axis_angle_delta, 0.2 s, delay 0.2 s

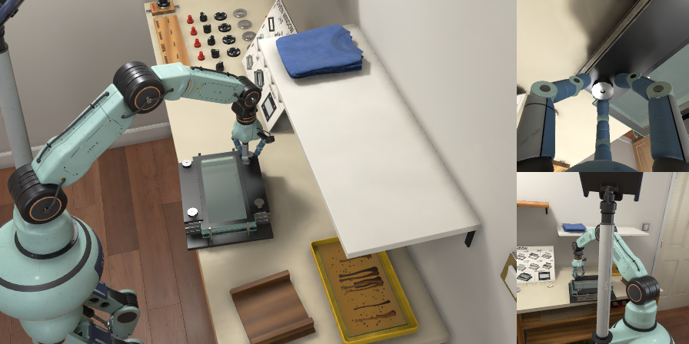R 565 209 93, 1 0 -100, -99 -14 -1, 37, tips 0 -27 147, 23 13 146, -23 13 147. Base. Camera 318 -1151 1491, 14 67 -73, 97 -23 -3

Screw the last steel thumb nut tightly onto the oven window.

position: 0.0 0.0 0.0; rotation: 0.01 0.03 -1.00 7.8; gripper: 1.1; thumb: 0.0 0.9 0.0; index: -0.7 -0.3 0.0; middle: 0.8 -0.5 0.0
base: 0.0 0.0 0.0
